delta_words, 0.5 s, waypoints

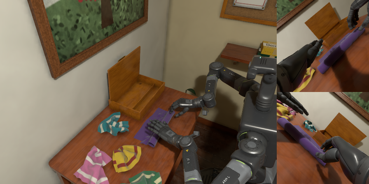R 243 914 938, -45 89 9, -87 -46 17, 20, tips 30 38 124, 22 75 127, 4 69 128, -13 65 122, -28 65 109. L 135 915 746, -29 88 37, 55 47 -69, 30, tips 56 -104 74, 27 -144 97, 4 -154 102, -17 -144 98, -40 -123 85. Camera 982, 0 62 78, 100 0 0

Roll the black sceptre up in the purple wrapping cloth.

R open 8t527566448i504568470m501580479r496574481l488554480 L right 0 close 1t499500500i500501500m500500500r500499499l500500499
